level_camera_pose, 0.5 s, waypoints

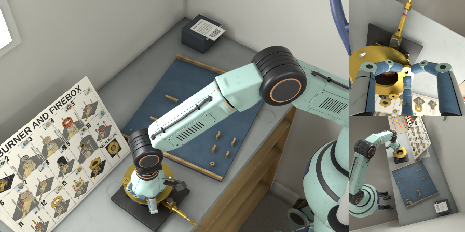R -72 1133 606, 0 100 0, -71 0 -71, 17, tips 0 -18 131, 13 9 131, -13 8 131. Base. Camera 1229, 0 78 62, 100 0 0
R482783401500600500429500429017t500500500i500500500m500500500 B500500500

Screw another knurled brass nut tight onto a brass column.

R483783401500600500401500517002t500511493i486490488m514490489
